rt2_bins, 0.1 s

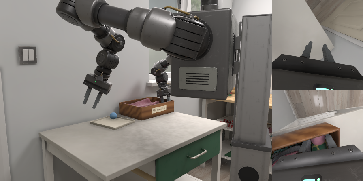R 441 -664 44, -22 7 -97, -92 32 23, 46. L 520 113 201, 38 13 -91, 87 30 40, 36. Base. Camera -108 894 410, 45 -88 -15, -89 -46 0

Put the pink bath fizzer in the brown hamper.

0 128 127 125 128 128 128 154 128 128 128 128 128 128 172 128 128 128
